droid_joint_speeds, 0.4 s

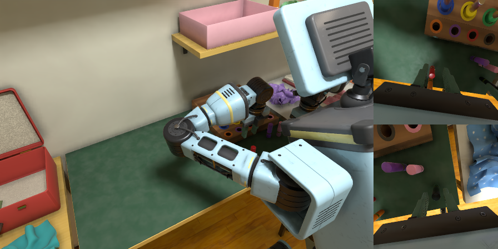R joints 138 37 -102 136 -89 80 -81, 364 -123 72, 9 0 -100, 0 -100 0, 36. L joints 121 34 -76 126 90 -101 92, 408 108 123, 12 -1 -99, -1 -100 1, 36. Torso joints 324. Base. Camera -148 611 762, 72 -31 -63, -44 -89 -7

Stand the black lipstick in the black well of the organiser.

[-0.09, -0.01, -0.07, 0.00, -0.16, -0.03, 0.04, 0.67, -0.07, 0.05, 0.00, 0.28, 0.04, 0.01, 0.23, 0.67, 0.000, 0.000, 0.000, 0.000]
